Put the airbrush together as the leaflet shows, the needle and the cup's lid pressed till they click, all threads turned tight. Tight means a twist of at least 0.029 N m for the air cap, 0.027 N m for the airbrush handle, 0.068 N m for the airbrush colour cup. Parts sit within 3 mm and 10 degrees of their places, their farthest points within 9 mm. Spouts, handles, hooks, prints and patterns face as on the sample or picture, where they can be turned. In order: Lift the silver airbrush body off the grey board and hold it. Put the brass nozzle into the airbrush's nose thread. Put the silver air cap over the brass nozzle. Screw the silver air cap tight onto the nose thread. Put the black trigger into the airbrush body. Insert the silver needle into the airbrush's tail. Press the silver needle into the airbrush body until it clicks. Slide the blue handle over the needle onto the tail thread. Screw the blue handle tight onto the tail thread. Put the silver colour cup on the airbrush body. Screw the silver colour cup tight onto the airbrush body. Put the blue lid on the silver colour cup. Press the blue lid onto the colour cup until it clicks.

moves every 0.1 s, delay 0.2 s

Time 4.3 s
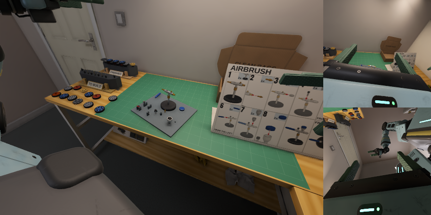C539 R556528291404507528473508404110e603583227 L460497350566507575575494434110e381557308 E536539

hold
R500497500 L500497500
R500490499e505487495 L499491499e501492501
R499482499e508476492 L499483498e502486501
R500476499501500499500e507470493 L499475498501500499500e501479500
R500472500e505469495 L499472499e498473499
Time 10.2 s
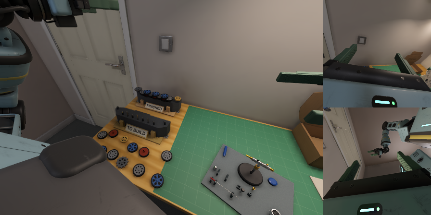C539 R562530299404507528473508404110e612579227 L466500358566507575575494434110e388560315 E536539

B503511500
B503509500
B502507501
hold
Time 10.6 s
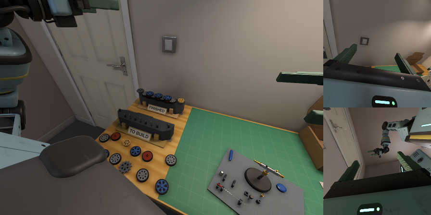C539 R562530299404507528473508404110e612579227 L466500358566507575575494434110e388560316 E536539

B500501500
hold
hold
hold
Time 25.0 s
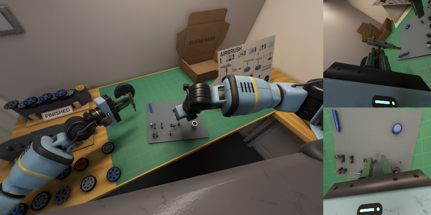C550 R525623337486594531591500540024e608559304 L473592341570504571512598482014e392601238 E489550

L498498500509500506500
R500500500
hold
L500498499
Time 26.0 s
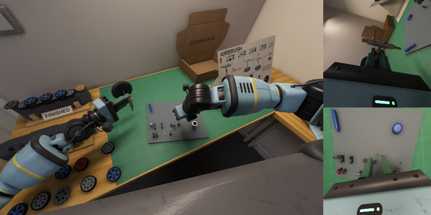C550 R525624337486594531591500540024e608559304 L471592341570500571501600499014e386595239 E489550

L502496499
hold
L501497499
hold
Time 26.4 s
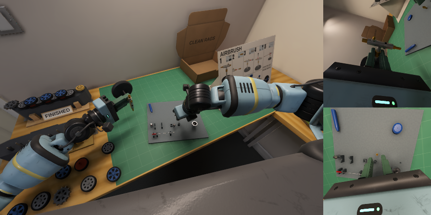C550 R525624337486594531591500540024e608559304 L472592341570500571501600499014e387596239 E489550

hold
R500501500
R500503501
R499507502
R498511503
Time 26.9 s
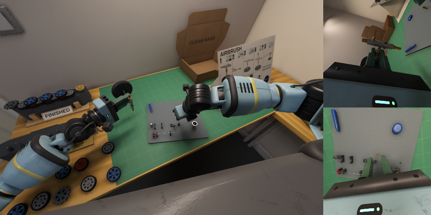C550 R525624337486594531592500540024e608559304 L472592341570500571501600499014e387596239 E489550

R498512503
R499512503
R499509503
R499506502
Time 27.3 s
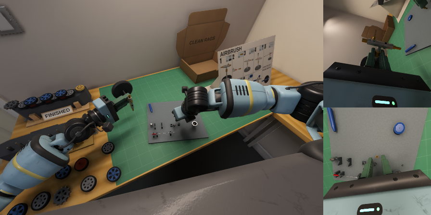C550 R525629338487594531592500540024e606562305 L472592341570500571501600499014e387596239 E489550

R499503501
R500501500
R500500500
R500500500500500500483
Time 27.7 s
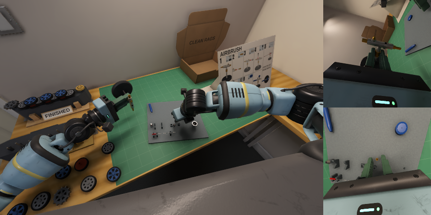C550 R524631339486594531591500540024e606563305 L472592341570500571501600499014e387596239 E489550

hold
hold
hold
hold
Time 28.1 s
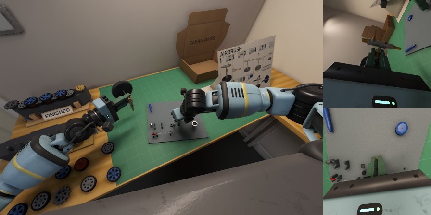C550 R524631339486594531591500540006e606563305 L472592341570500571501600499014e387596239 E489550

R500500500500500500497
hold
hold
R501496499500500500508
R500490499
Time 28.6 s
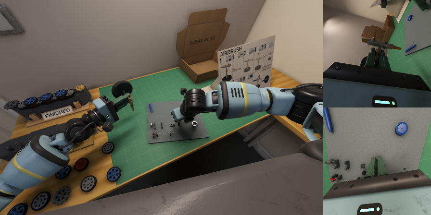C550 R524631339486594531591500540005e606563305 L472592341570500571501600499014e387596239 E489550

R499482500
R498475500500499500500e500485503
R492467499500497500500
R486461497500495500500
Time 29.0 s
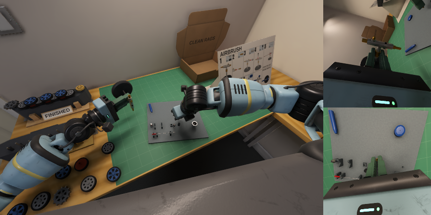C550 R524624339486594531591500541006e606559306 L472592341570500571501600499014e387596239 E489550

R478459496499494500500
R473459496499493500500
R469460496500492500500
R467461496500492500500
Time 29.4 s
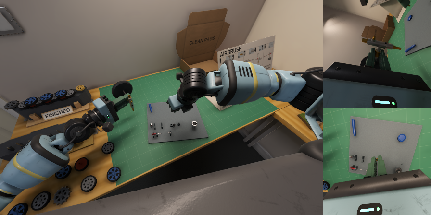C550 R517609338484594529588500548006e603553308 L472592341570500571501600499014e387596239 E489550

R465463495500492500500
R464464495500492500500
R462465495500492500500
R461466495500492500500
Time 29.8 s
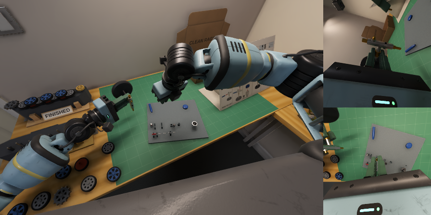C550 R500590336480594526581500559006e588543314 L472592341570500571501600499014e387596239 E489550

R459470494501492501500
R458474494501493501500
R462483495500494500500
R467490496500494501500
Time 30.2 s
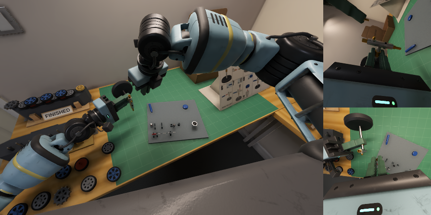C550 R484578334477594524574500568006e576538316 L472592341570500571501600499014e387596239 E489550

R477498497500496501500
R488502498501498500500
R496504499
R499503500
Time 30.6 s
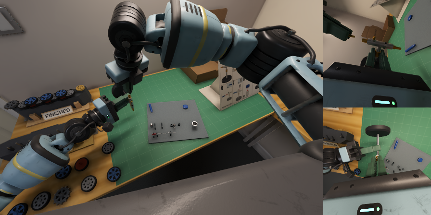C550 R471575332476594523569500573006e562535317 L472592341570500571501600499014e387596239 E489550

hold
hold
R501500499
hold
hold
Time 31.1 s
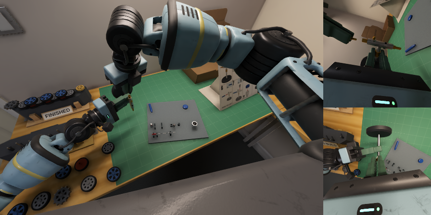C550 R471576332476594523569500573006e561536317 L472592341570500571501600499014e387596239 E489550

hold
R501502500499500500500
R501504500
R501505500499500501500
R501505500499500500500
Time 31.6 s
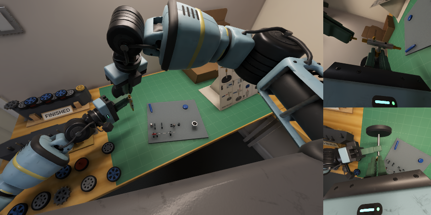C550 R471576332476594523569500573006e562536317 L472592341570500571501600499014e387596239 E489550

R501503500499500500500
hold
hold
hold
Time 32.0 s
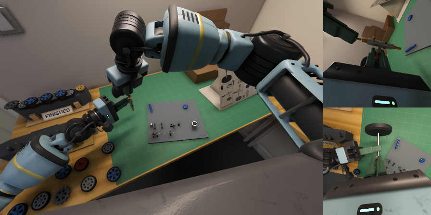C550 R472579332475595521569502573006e562537317 L472592341570500571501600499014e387596239 E489550

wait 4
R500500500
R500501500
R499502499
R499502499e499497500
R500503500
R501504500
